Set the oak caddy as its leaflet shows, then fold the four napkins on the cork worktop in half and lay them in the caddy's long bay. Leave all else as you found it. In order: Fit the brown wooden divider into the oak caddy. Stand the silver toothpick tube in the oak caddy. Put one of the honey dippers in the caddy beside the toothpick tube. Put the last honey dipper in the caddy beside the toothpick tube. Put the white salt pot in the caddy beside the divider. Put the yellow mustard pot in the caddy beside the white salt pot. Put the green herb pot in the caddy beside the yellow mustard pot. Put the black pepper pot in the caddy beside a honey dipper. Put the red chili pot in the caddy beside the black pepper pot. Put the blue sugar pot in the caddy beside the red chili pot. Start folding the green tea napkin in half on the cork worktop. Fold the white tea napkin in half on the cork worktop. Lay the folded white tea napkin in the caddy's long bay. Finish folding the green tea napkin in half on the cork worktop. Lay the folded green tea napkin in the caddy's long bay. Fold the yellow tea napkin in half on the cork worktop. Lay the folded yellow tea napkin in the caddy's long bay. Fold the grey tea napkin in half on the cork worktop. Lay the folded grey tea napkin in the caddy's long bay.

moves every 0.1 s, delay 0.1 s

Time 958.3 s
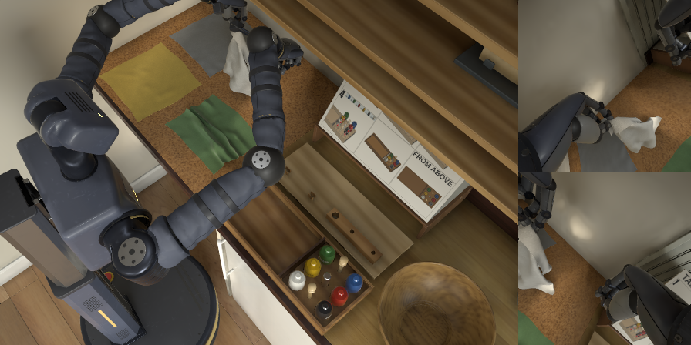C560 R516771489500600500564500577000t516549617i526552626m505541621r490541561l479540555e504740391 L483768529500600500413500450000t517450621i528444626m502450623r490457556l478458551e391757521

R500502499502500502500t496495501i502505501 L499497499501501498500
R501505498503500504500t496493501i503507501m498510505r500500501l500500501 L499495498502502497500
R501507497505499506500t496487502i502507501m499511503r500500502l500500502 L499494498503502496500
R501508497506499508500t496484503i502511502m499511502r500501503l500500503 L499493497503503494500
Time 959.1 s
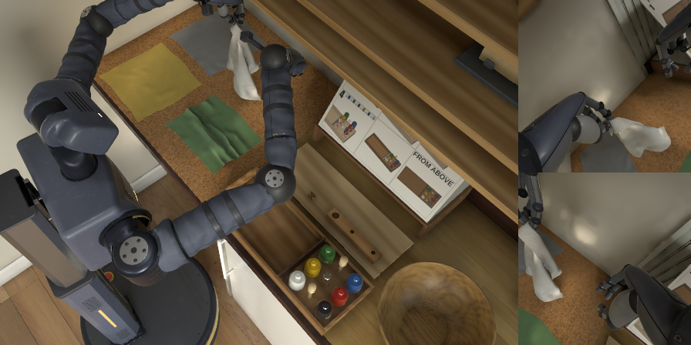C560 R516776488483598514563499578017t512530621i527563629m503561627r490541564l478540559e510747384 L483763527512599506411514457000t517450621i528444626m502450622r490457556l478458551e386758521

R501510497507499509500r500499501 L498492498503504493500
R501510497507499509500t501497501i498503498m502504499l501500501 L498492498503505493500
R500510498507499509500i499503499m502504499 L498493498502505494500
R499509499506499508500t501498501r500500501 L499495498501506495500
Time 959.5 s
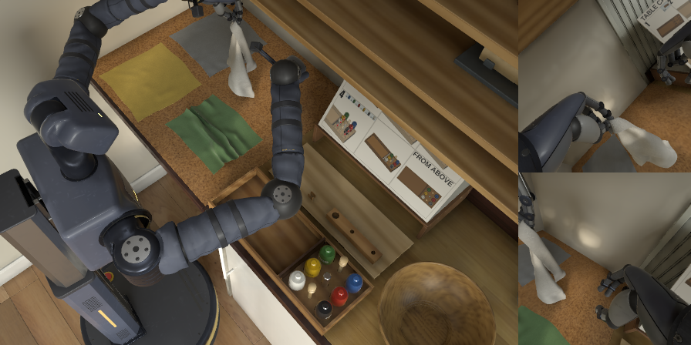C560 R516781487468592525561500579025t513526623i524567626m505566625r490540566l479539560e514756377 L482760526524597510410526464000t517450621i528444625m502450622r490457556l478458551e380760522

R500509500505500507500i500502500 L499495499501508496500
R499508501505499507500m500501500 L499496499501509497500
R498507502505499507500t501499501i499501500m500501500 L499496499501509497500
R499507502505499506500m500501500 L500496499501509497500
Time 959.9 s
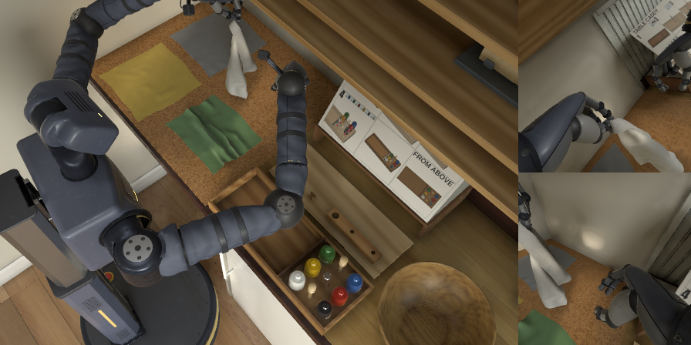C560 R515784488459586531560500580029t514525624i524569626m506568625r490541566l479539560e515762375 L482758526530595508408531476000t517450621i528444625m502450622r490457556l478458551e377761522

R499507502505500506500t501499500i499501499m500502500 L499496499500509497500
R498507502505500506500 L499496499500510498500
R497506502505499506500t500498500i500502500m500502500 L499496499500510497500
R498507503505499506500 L500497499500510497500
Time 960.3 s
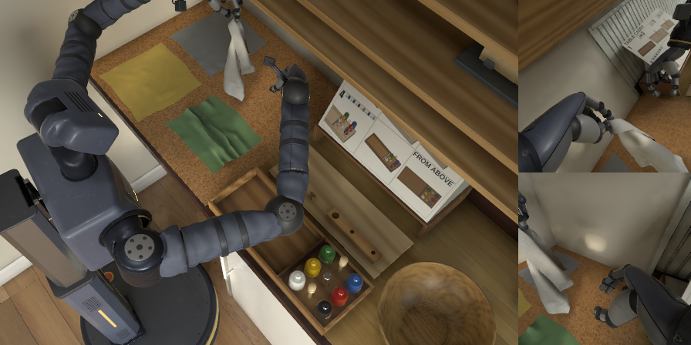C560 R514787489451579537560500580031t515524624i523570625m506570625r490541566l479539560e515768373 L482756525534594504407535489000t517449620i528444625m502451622r490457556l478458551e376762522

R499507503505499506500i500502500m500502500 L499497500500509497500m503509495
R498508502504499507500t500499500m500501500 L500496499500509497500
R498508502504499507500t500498500i500502500m500501500 L499497499500509498500
R498507502505499506500m500501500 L499497499500510498500i492517493m500511494
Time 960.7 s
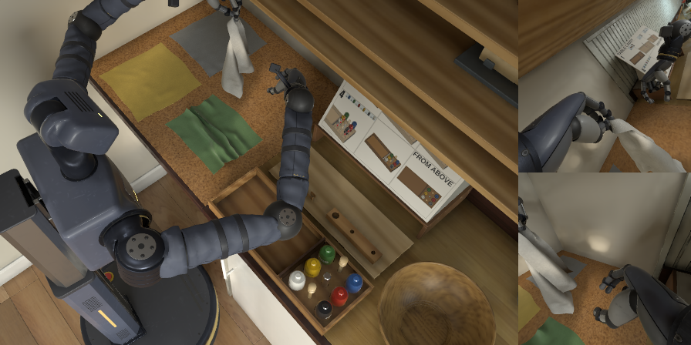C560 R513790490443572541559500581035t515522624i523572625m506572625r490541566l479539560e514773373 L482755525538592499408538502000t518449620i528444626m505450623r490457556l478458551e376764522

R498507502505499506500t500498500m500502500 L500496499500510497500
R498507502505500506500i500501500 L500496499500510497500t501479487i492519492
R498507503504500506500i500501500 L500496500499509498500
R499507502504499506500 L499498500499508498500
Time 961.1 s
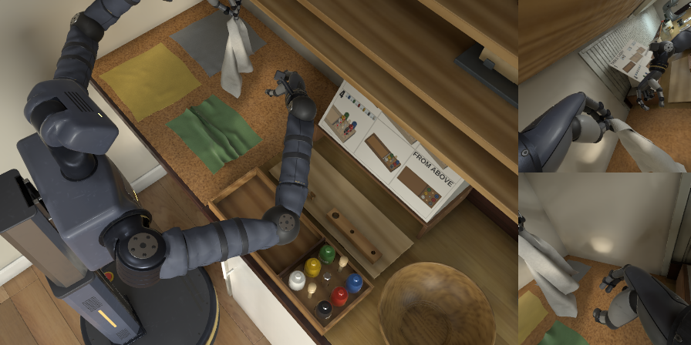C560 R512793492437563545558500581038t515520624i523573625m506574625r490541566l479539560e513779373 L482753524541591493410542515000t519449620i528442626m506451623r490457556l478458551e377765522

R499505502504499505500 L500497499500507498500
R499504501503500503500 L500498499500505499500t500478487e501498500
R499502501501500502500 L500498499500504499500
L499499500
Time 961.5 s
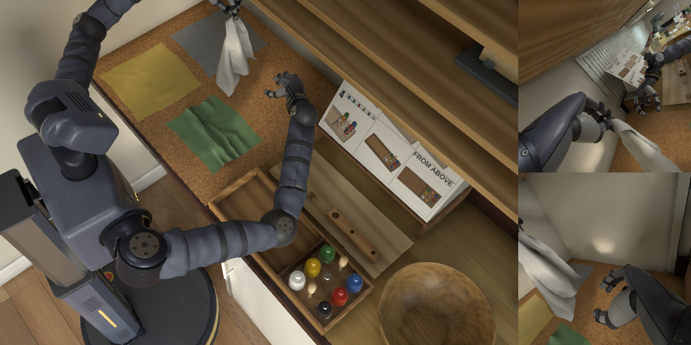C560 R511794492433558547557500582039t515520624i523574625m506574625r490541566l479539560e512783373 L482752524542590489413544523000t519449620i528442626m506451623r490457556l478458551e378764522

hold
hold
hold
hold
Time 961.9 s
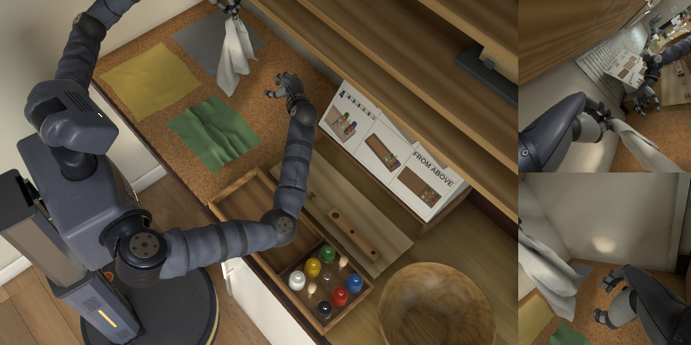C560 R511794493433558547557500582039t515520624i523574625m506574625r490541566l479539560e512783373 L482752524543590489413544523000t519449620i528442626m506451623r490457556l478458551e378765522

hold
hold
hold
hold
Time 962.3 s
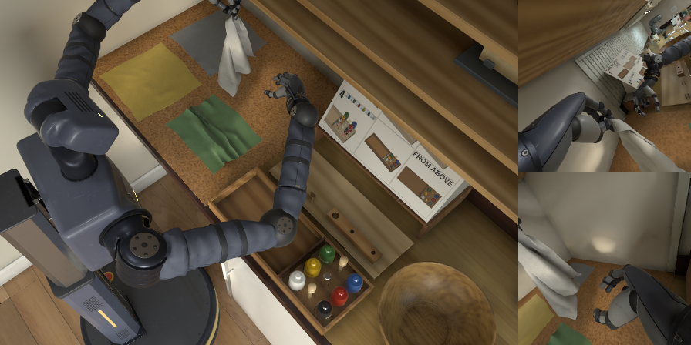C560 R511794493433558547557500582039t515520624i523574625m506574625r490541566l479539560e512783373 L482752524543590489413544523000t519449620i528442626m506451623r490457556l478458551e378765522

hold
hold
hold
hold
